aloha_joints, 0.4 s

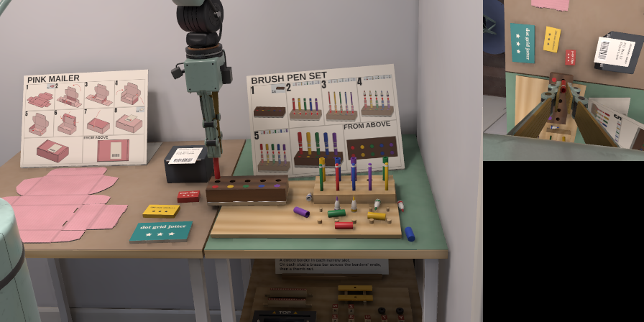R joints 23 49 103 0 28 -112, 749 -302 935, 0 0 -100, 100 -1 0, 13. Torso joints 252. Base. Camera -761 -641 1519, 91 16 -38, 14 -99 -9
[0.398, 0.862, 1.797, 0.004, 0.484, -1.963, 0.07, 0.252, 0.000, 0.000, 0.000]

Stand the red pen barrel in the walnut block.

[0.399, 0.863, 1.801, 0.007, 0.476, -1.966, 0.00, 0.252, 0.000, 0.000, 0.000]
